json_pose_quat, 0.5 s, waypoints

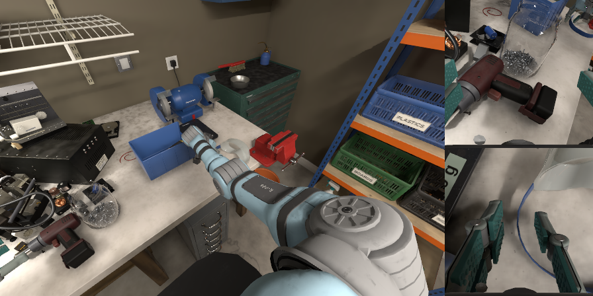R 577 -407 39, 24 -54 -81, -92 -40 -1, 35. L 535 246 133, 43 -85 -29, -81 -51 30, 120. Camera 84 -53 629, 56 -46 -69, -64 -77 0
{"right": {"position": [0.577, -0.407, 0.039], "rotation": [0.167, 0.795, -0.522, 0.259], "gripper": 0.035}, "left": {"position": [0.535, 0.246, 0.133], "rotation": [0.390, 0.743, -0.307, 0.450], "gripper": 0.120}}

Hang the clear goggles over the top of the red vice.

{"right": {"position": [0.552, -0.402, 0.080], "rotation": [0.131, 0.859, -0.408, 0.280]}}
